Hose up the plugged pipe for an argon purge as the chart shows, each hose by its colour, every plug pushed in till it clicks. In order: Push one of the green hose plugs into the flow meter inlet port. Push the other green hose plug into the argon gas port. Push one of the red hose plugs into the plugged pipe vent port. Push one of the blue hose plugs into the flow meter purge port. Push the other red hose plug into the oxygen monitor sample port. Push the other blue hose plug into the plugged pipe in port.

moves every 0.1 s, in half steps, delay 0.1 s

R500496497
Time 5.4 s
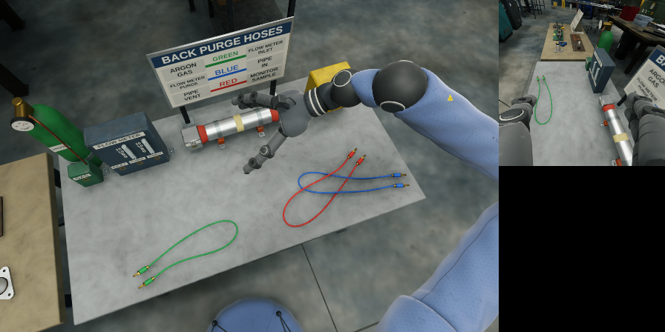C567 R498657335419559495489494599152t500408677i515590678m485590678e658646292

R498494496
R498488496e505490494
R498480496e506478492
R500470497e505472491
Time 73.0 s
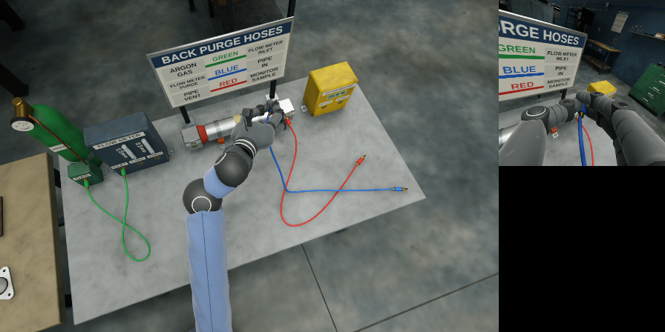C567 R511672362534537587594479472000t500491674i515499673m485516678e477717202

R400514483503472505500e505512440
R400518483503472505500
R403520480505472507500
R404526476505474507500
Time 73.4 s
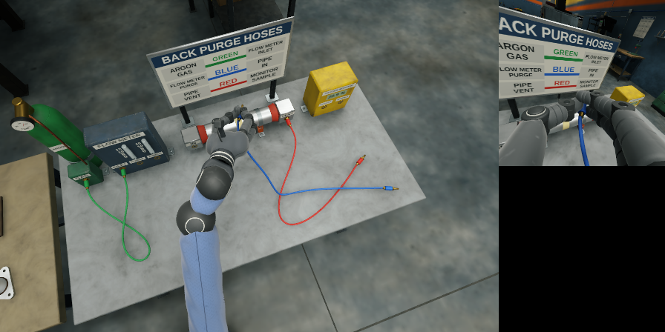C567 R489676359515536592598483491000t500491674i515499673m485516678e476720190

R405532472503476505500
R407536468502478507500
R412542465501478506500e508506445
R416546460502480504500e513504443
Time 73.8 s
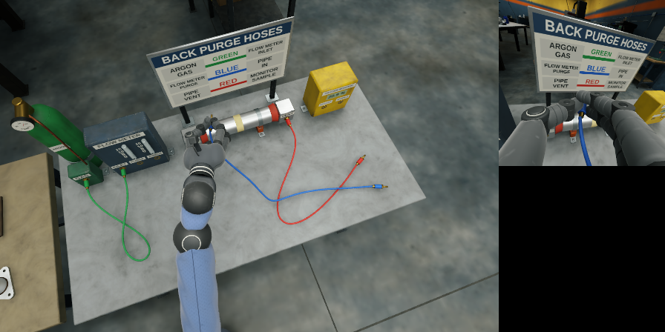C567 R468682354498535594599487507000t500491674i515499673m485516678e473721177

R420552456502482504500e507502441
R424554454502486504500t500521489i500489494e502500440
R425556452500488503500t500518491i500491495m500473487e499498440
R428558452500488503500t500515493i500493497m500475488e508498445
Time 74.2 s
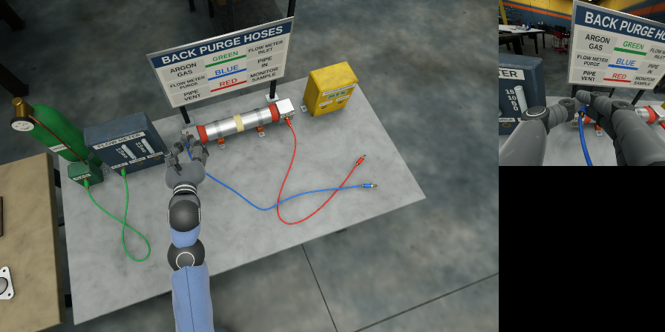C567 R449694345485534593598489519000t500491674i515499673m485516678e473721164

R429558450500488503500t500510496i500497499m500479491e548502457
R431556449500488503500t500508497i500498500m500481492e551500462
R432558450500488503500i500498499
R429558450500488503500t500508497i500499499m500482492
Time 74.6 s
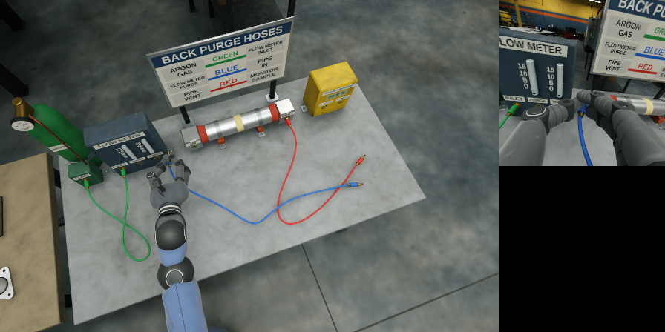C567 R433707334477533591596491527000t500490675i515500674m485516678e478721152

R428556452500488503500e508496465
R431554462500488503500e545500492
R436552477499490502500t500509496i500498499e544502510
R449544502499492502500t500511496i500496499m500480492e512504523
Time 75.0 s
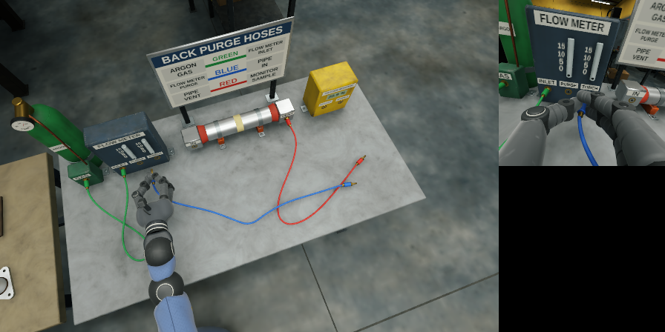C567 R418720325469533589593493535000t500489676i515500674m485516678e481720145

R458530523t500510496i500497499m500481492e491506534
R473518527t500512495i500495498m500479491
R484508523t500515492i500493496m500477489
R493500512t500515493i500494497
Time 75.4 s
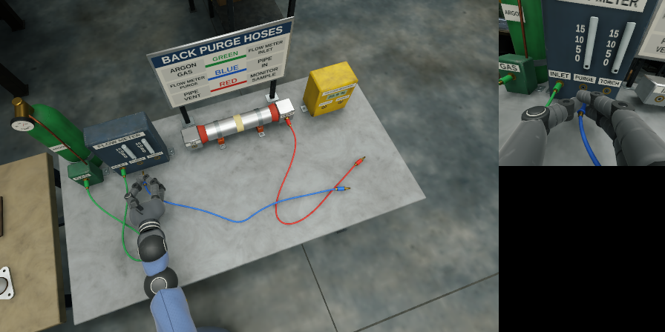C567 R409728328466533588592494538000t500489676i515500674m485515678e481721151

Rt500509496i500498499m500482492
hold
hold
Ri500498499
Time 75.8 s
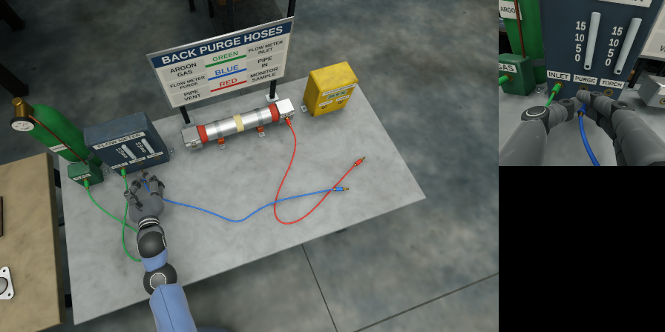C567 R408729330466533588592494539000t500489676i515500674m485515678e480721152

hold
R500498497
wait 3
R497496503500498500500
R495494509
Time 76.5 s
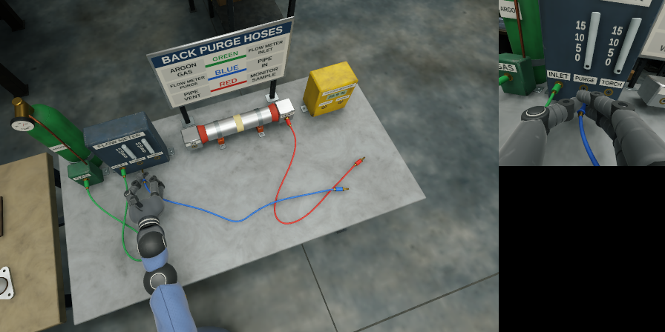C567 R408729330465533588592494539000t500489676i515500674m485515678e480721152

R494494511497496500500
R494494511
R497494510498498499500
R497494507498498499500
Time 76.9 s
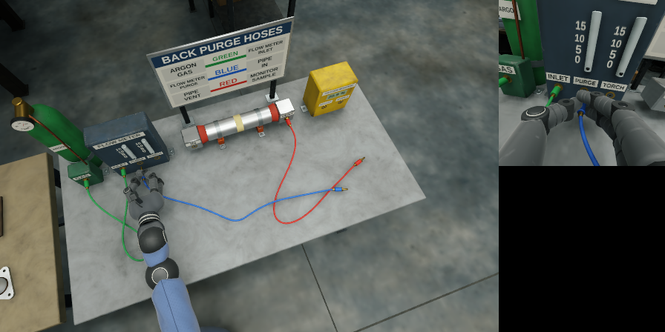C567 R407729333463534587591494541000t500489676i515500674m485515678e481722156

R497496507498498499500
R497496507
R495496506
R496496505
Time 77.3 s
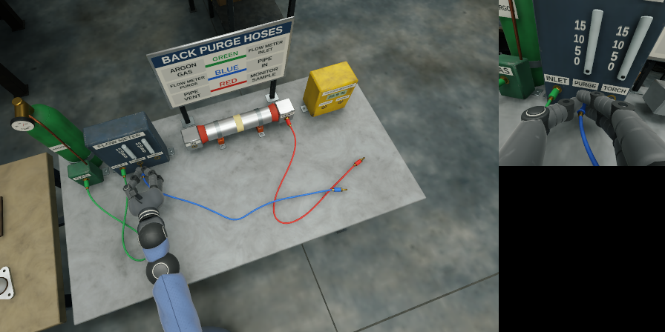C567 R406728335463535586591494542000t500489676i515500674m485515678e481722159

R496498505
R498498506
hold
hold
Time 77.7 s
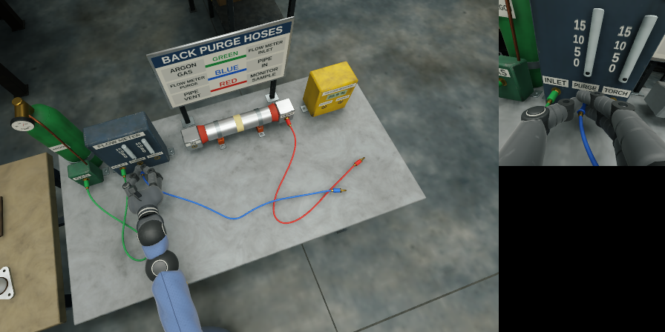C567 R405728337463535586591494542000t500489676i515500674m485515678e480722161

hold
R498498499
R497498500
R495496503
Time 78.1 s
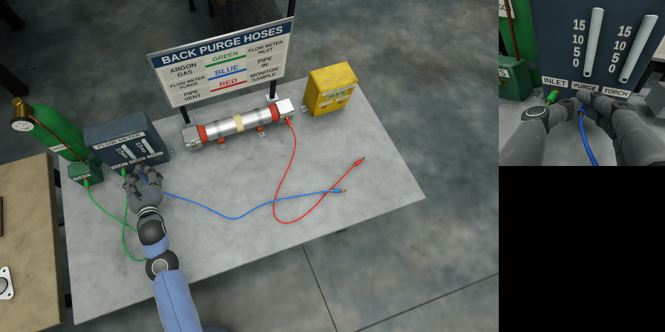C567 R405728337463535586591494542000t500489676i515500674m485515678e480722161

R495496506t500510496i500497498m500480491
R495498509t500514494i500495497m500478490
R494496513t500517492i500492496m500476489
R493496515t500520490i500490495m500474487
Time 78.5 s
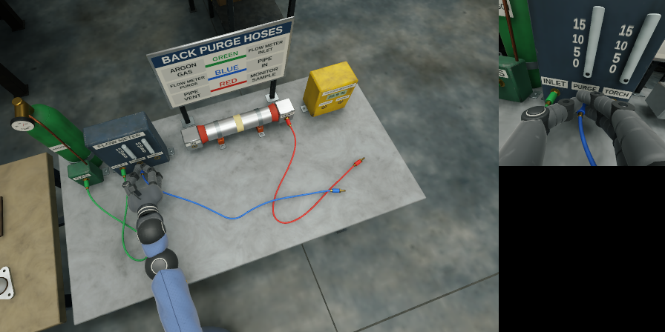C567 R405729338463536586591494542000t500489676i515500674m485515678e480722162

R493496512t500522489i500488494m500472486
R493496512t500525486i500487492m500470484
R493498515
R492498516m500470485
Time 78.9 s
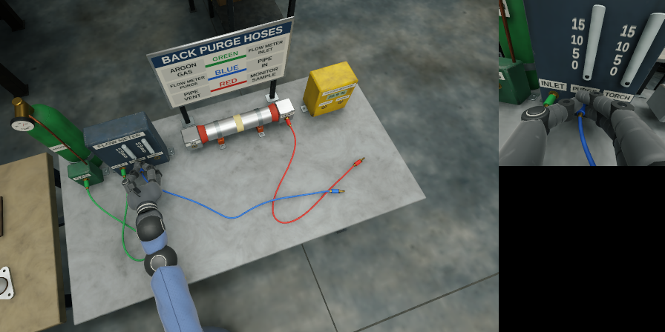C567 R404728340463536586591494542000t500490675i515498674m485514677e479722164

R491498518t500527484m500474489
R492498516
R494496513
hold
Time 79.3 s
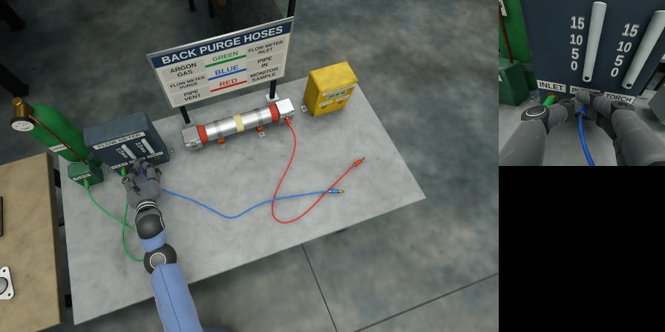C567 R404729341463536586591494542000t500491675i515498673m485515677e478722166

hold
R495496509t500518491i500492496m500482494
R496496505t500504498i500498499m500495499
R497498500t500499500i500501500m500501500
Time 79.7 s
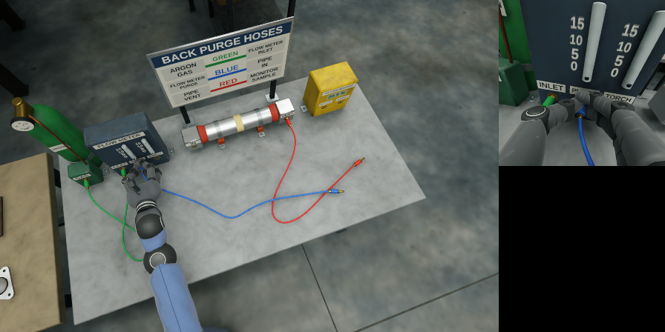C567 R404728341463536586591494542000t500491675i515498673m485515678e478722166

R499498494t500498500i500502500m500502500
R502496488t500497500i500503500m500503499
R504494483t500495500i500508501m500504499
R506488474t500492501i500516503m500507500
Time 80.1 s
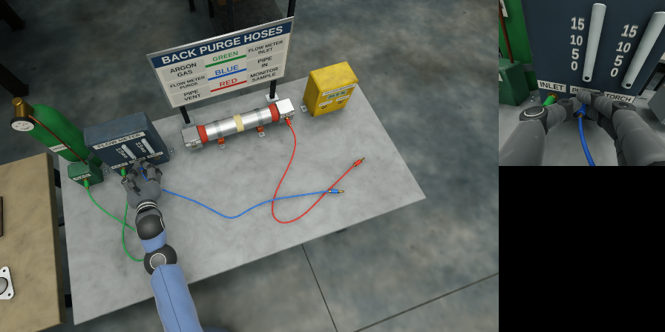C567 R404728341463536586591494542000t500488675i515500673m485518678e479722164

R508480471t500493501i500516503m500504500
R515470466500504500500t500495501i500512503m500500501
R527468463497506497500t500497501i500507502m500498500e505498468
R551472475493510497500e509498479
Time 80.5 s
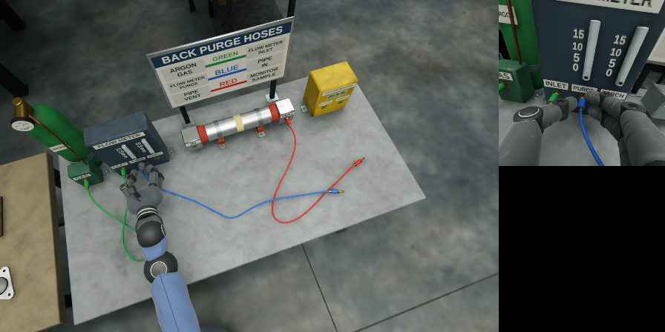C567 R407725335464536586591494541017t500480676i515516676m485523678e479722158

R577480491487514497500i500502501m500499500e506500492
R590488501481518495500e505500504
R597490507479518494500e503502515
R598490510479518494500i500501500e504502524
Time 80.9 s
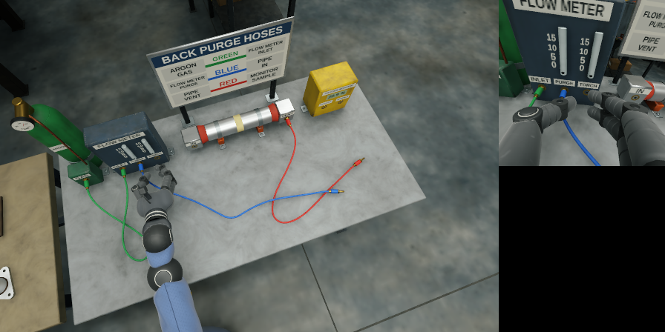C567 R422721331473545585595495532019t500479676i515520678m485521678e481722155

R599490508479520494500e506502531
R599490508482520493500e509502536
R598492510482520493500e517502542
R599492511484520495500e529502547
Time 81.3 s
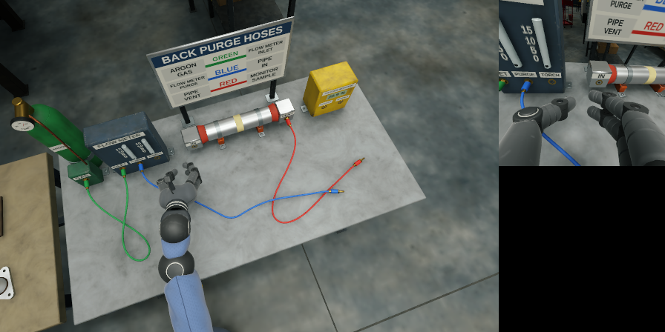C567 R445720333487558581598495520019t500479676i515521678m485521678e483722160

R601494509485518493500e543500548
R599496508488518493500e555500547
R601496509491520492500e564496544
R601498509493520492500e570494541
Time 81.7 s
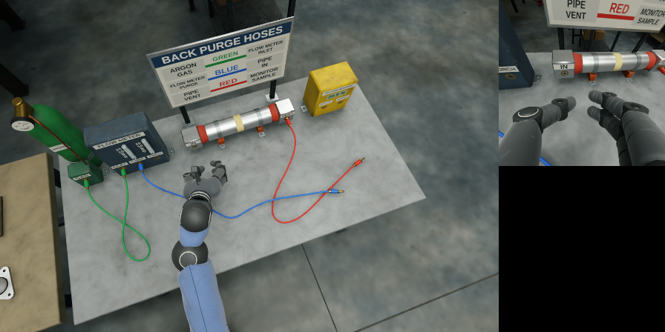C567 R467719336499566575599493507019t500479676i515521678m485521678e491722168

R601498509495518493500e571494537
R601500509495518493500e570492534
R601500509496518492500e567488531
R599500508496518492500e566488530
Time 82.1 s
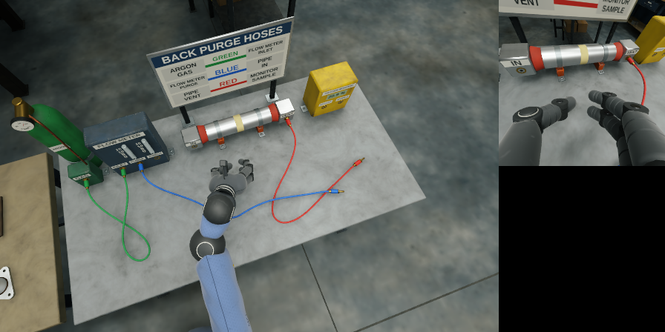C567 R490720338512569572599489494019t500479676i515521678m485521678e504721174

R599500508498518493500e564488532
R599500508498518493500e564486529
R599500508498518490500e563482528
R597502507500518490500e561480524
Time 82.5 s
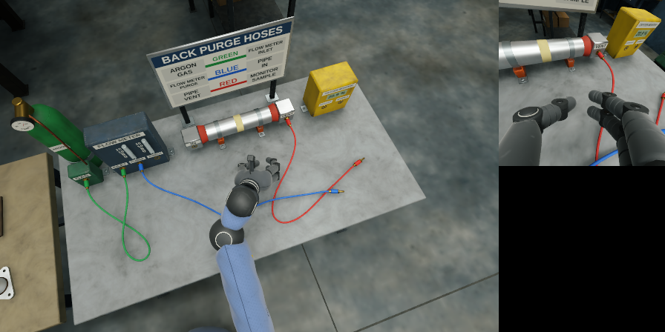C567 R513721340525569568597484481019t500479676i515521678m485521678e517718180

R597502507503518487500e559480519
R597502507504518485500e555482518
R597502507507518485500e546484517
R597504507509518482500e540486512
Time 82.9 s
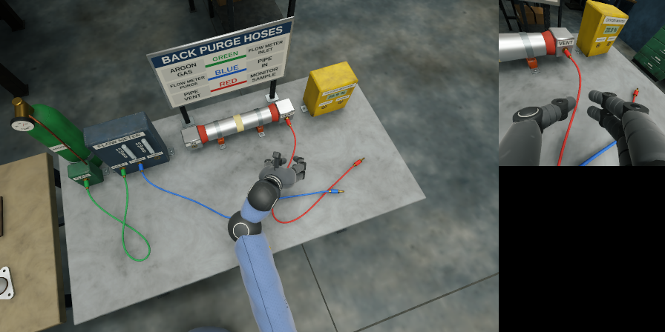C567 R536722342539565565592476469019t500479676i515521678m485521678e530714183

R597504507512520479500e532486511
R596506506512520479500e525486510
R596506506510518478500e521488512
R595512507510518478500e517492514
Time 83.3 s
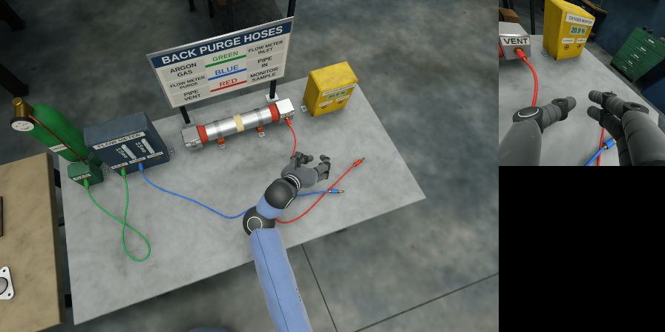C567 R558723345557554563582467454019t500479676i515521678m485521678e538711185

R592518510511516480500e515492517
R586524511510514485500e512492517
R578530509509512486500e508494519
R563534508506510489500e503496518
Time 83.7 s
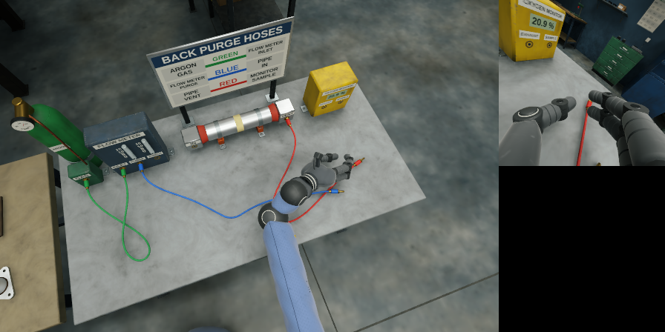C567 R580727347571540558571460442019t500479676i515521678m485521678e542709188

R548532508503506493500e501496518
R533524506501504496500e500496516
R520518504
R508508499500502500500
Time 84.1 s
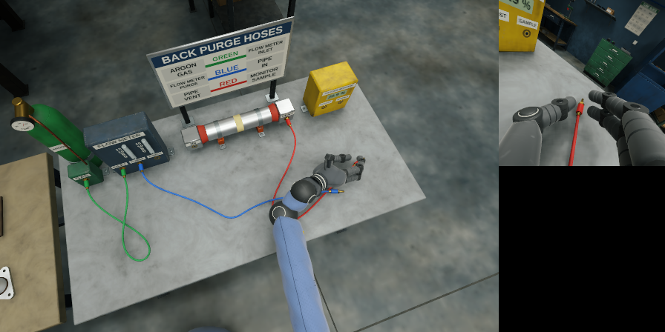C567 R592734349576534555565457437019t500479676i515521678m485521678e542708191

hold
hold
hold
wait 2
R503498500
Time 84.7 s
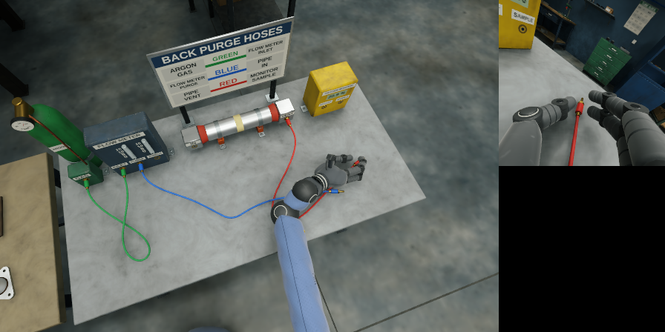C567 R593736350577534554564457436019t500479676i515521678m485521678e542708192

R506498502
R509498502
R509498502
R509498502
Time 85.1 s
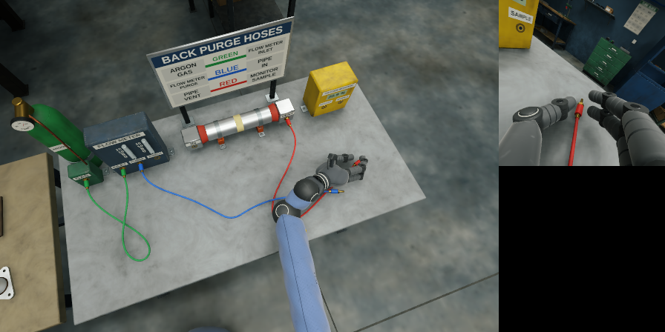C567 R595736350577534554564457436019t500479676i515521678m485521678e542708193

R507500501
R507502501
R504504501
R501506498
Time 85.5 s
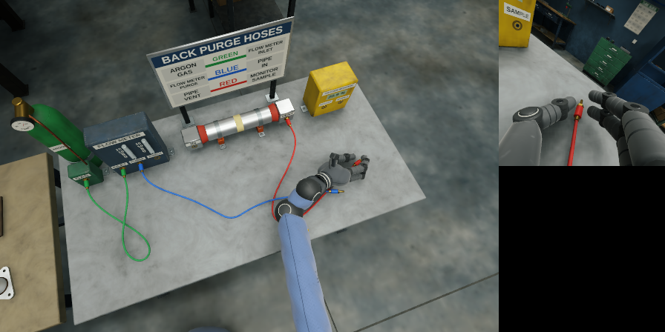C567 R596738351577534554564457436019t500479676i515521678m485521678e542708193

R500508497
R500506497
R500506497
R500506497
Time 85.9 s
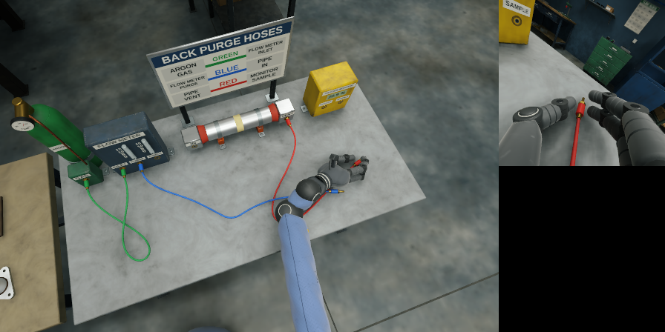C567 R597740351577534554564457436019t500479676i515521678m485521678e542708193

R500504497
hold
Rt500499500
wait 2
R500502497t500504501i500495500m500495500
R500508497e505498504
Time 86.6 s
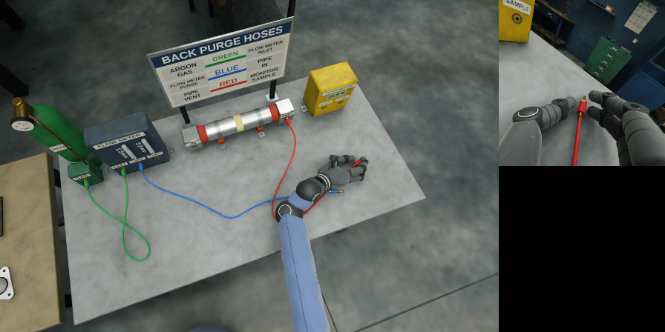C567 R597741351577534554564457436019t500479676i515521678m485521678e541708193

R500508497t500504501i500495500m500495500
R503508497t500504500i500495500m500495500
Rt500504500i500495500m500499500
R501506496t500499500i500495500
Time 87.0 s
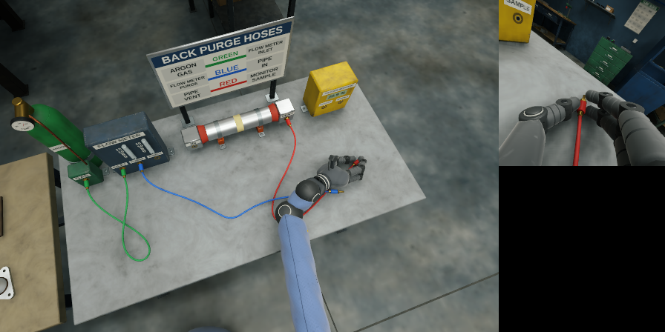C567 R597742352577534555564458436007t500486676i515514678m485517679e542708194

Ri500495500
Ri500495500
Rt500502500i500499499m500496499
Rt500507497i500496497m500492497
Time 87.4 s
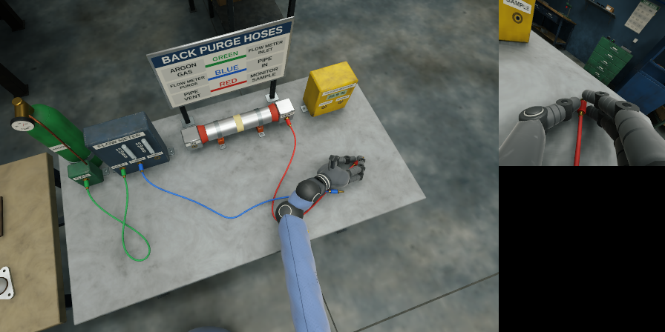C567 R597742352577534555564458436004t500487676i515509678m485517679e542708193

Rt500512495i500493496m500488495
Rt500512495i500492497m500487495
Rt500514494i500492497m500484494
R501502496t500522488i500487493m500476489
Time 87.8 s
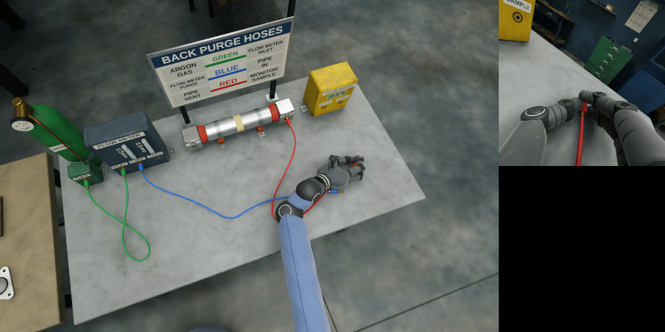C567 R597742352576535554564458436000t500490675i515503675m485517679e542708194

R501500496t500525486i500485492m500472488
R501492496500496497500t500525486i500485492m500471487
R501482496500492497500
R500466497501488498500m500471486
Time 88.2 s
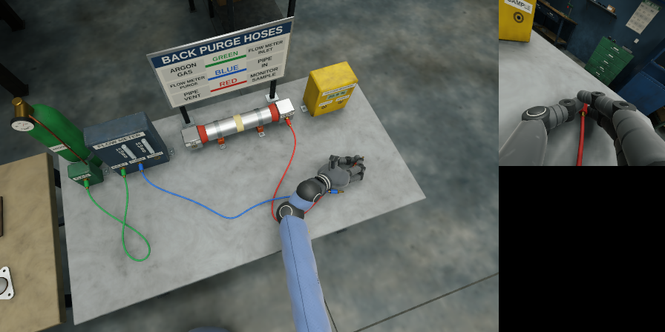C567 R597742352576534556565457437000t500492674i515501674m485517679e542708193

R497454500500482500500t500520490i500490495m500474489
R492454507500476500500t500514493i500494497m500478491e551480462
R487456516501472498500t500516492i500493496m500477490e556476463
R483460525501468498500t500519490i500490495m500475489e555474464
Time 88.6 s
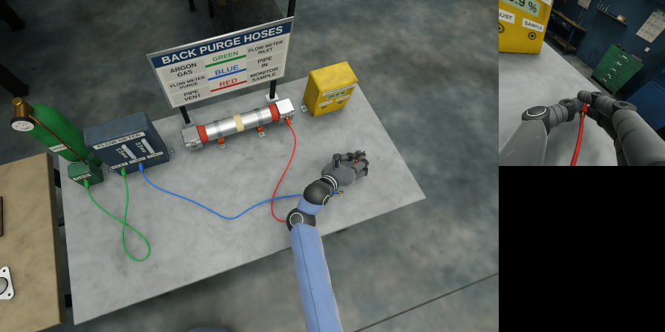C567 R596733353567534566573457447000t500491674i515501674m485517679e550705185

R478464531502464501500t500522488i500488493m500473487e554472469
R479462532502462501500t500524486i500486492m500470486e557468474
R478464531500462500500i500486492e558464480
R479462532502462501500e557462490
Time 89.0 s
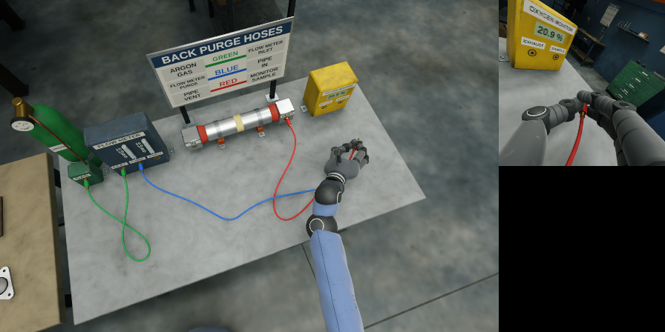C567 R591726361549534581584457467000t500492674i515501674m485517679e562700179

R479462532502462501500e557458497
R478462534502460501500e559454507
R478458536502460501500e559452517
R481456536500462500500e558448527
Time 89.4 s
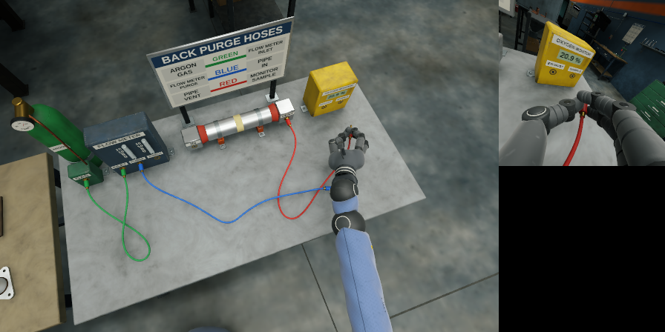C567 R585718369525533591590457491000t500492674i515501674m485517679e573691178

R481454539500462500500e559442535
R483448540499462502500
R485444544499462502500
R495452550500462500500
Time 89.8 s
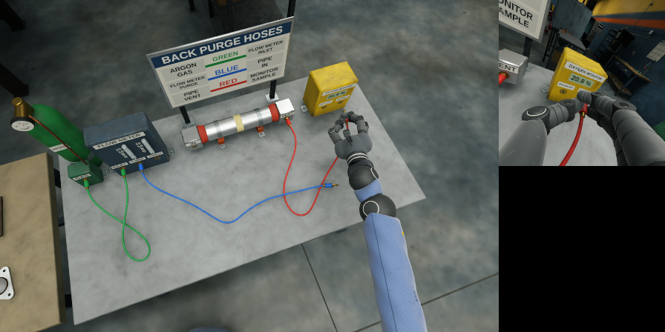C567 R581709378500533594589457515000t500492674i515501674m485517679e585680184

R507470552502464501500
R524514540502474501500
R540558524500484500500e503476557
R543576514
